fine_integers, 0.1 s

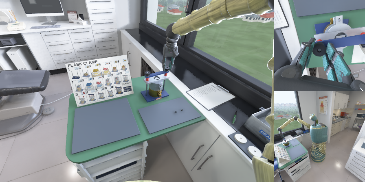R 874 -284 230, 2 0 -100, 14 99 0, 32. Base. Head -5 40. Camera 135 -8 653, 76 -7 -64, -9 -100 0
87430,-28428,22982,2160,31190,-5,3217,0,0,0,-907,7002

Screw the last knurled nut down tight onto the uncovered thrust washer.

87062,-28444,22831,9305,30039,-47,2256,4,6,0,-927,6997
